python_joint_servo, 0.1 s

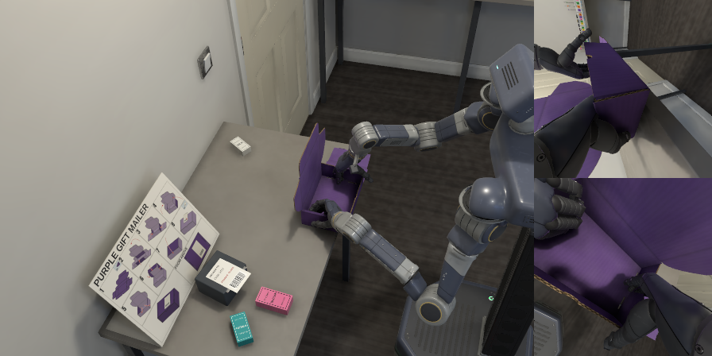R joints 13 47 -51 90 21 -110 38, 481 -88 907, -36 -14 -92, 93 -3 -36, 96, tips 15 -9 124, 23 110 123, 4 104 126, -12 100 122, -29 102 104. L joints 53 27 -69 99 46 -53 -91, 559 113 899, 79 6 -61, -3 100 6, 4, tips 14 -38 124, 21 -57 123, 5 -56 125, -13 -56 121, -27 -57 109. Torso joints 587. Base. Camera 172 1191 2377, 30 -60 -74, -93 -35 -9
right.servo_j([0.226, 0.816, -0.889, 1.562, 0.375, -1.928, 0.663])
right.gripper.move(0.096)
right.move_thumb(0.015, -0.009, 0.124)
right.move_index(0.023, 0.110, 0.123)
right.move_middle(0.004, 0.104, 0.126)
right.move_ring(-0.012, 0.100, 0.122)
right.move_little(-0.029, 0.102, 0.104)
left.servo_j([0.933, 0.468, -1.201, 1.735, 0.805, -0.918, -1.581])
left.gripper.move(0.004)
left.move_thumb(0.014, -0.038, 0.124)
left.move_index(0.021, -0.057, 0.123)
left.move_middle(0.005, -0.056, 0.125)
left.move_ring(-0.013, -0.056, 0.121)
left.move_little(-0.027, -0.057, 0.109)
torso.move(0.587)
base.move(0.000, 0.000, 0.000)

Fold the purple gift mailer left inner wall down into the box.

right.servo_j([0.216, 0.799, -0.902, 1.568, 0.362, -1.962, 0.691])
right.move_thumb(0.016, -0.009, 0.124)
right.move_index(0.022, 0.107, 0.124)
right.move_middle(-0.006, 0.102, 0.126)
right.move_ring(-0.006, 0.102, 0.121)
right.move_little(-0.028, 0.102, 0.104)
left.servo_j([0.980, 0.450, -1.224, 1.735, 0.878, -0.899, -1.688])
left.gripper.move(0.000)
left.move_thumb(0.018, -0.065, 0.111)
left.move_index(0.020, -0.048, 0.120)
left.move_middle(0.005, -0.048, 0.121)
left.move_ring(-0.012, -0.054, 0.120)
left.move_little(-0.027, -0.058, 0.109)
